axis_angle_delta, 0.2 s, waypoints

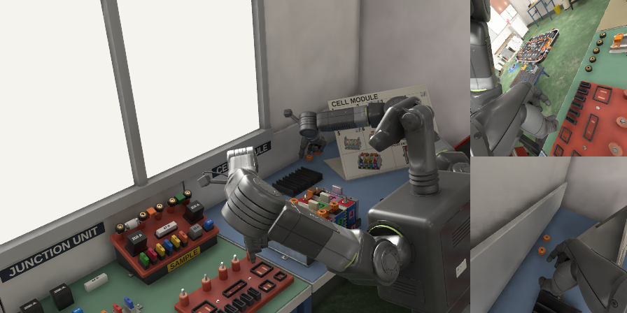R 704 -349 918, 40 2 -92, 6 -100 0, 22, tips 15 21 124, 15 72 125, 6 44 74, -10 40 66, -21 39 59. L 328 330 1004, 0 0 -100, 83 -56 0, 20, tips 15 -22 124, 15 -71 126, 7 -43 74, -10 -40 66, -22 -39 59. Base. Camera -412 1020 1724, 68 -61 -41, -69 -72 -8

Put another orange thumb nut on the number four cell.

right position: 1.9 -2.8 -0.6; rotation: -0.02 -0.88 -0.47 1.1; thumb: 0.0 0.0 0.0; index: 0.0 0.0 0.0; middle: 0.0 0.0 0.0; ring: 0.0 0.0 0.0; little: 0.0 0.0 0.0
left position: 0.0 0.0 0.1; rotation: -0.16 -0.98 -0.09 0.1; gripper: 2.0; thumb: 0.0 0.0 0.0; index: 0.0 0.0 0.0; middle: 0.0 0.0 0.0; ring: 0.0 0.0 0.0; little: 0.1 0.0 -0.1
base: 0.0 0.0 0.0
